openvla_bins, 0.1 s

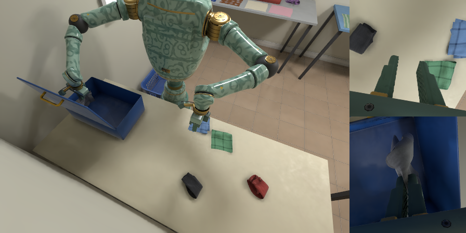R -591 -121 1014, -28 43 86, -86 -51 -3, 4. L 102 48 775, -5 62 78, 42 -70 58, 27. Base. Camera 960, 1 -56 -83

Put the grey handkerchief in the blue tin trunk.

128 130 131 128 127 129 9 128 128 128 128 128 128 63 128 128 128
